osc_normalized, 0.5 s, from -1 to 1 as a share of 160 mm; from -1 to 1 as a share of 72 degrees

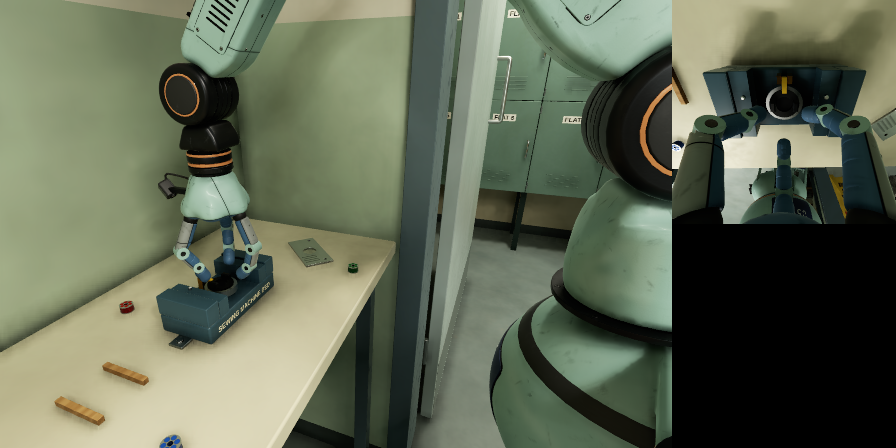R 443 145 77, 0 -1 -100, -24 -97 1, 45, tips 0 -31 146, 27 16 146, -25 15 146. Base. Camera -12 432 356, 59 -72 -38, -78 -63 -1

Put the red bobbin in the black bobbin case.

[-0.001, -0.001, 0.062, 0.000, 0.000, 0.000, 0.22, 0.000, -0.052, 0.015, 0.053, 0.025, 0.016, -0.054, 0.032, 0.017, 0.000, 0.000, 0.000]
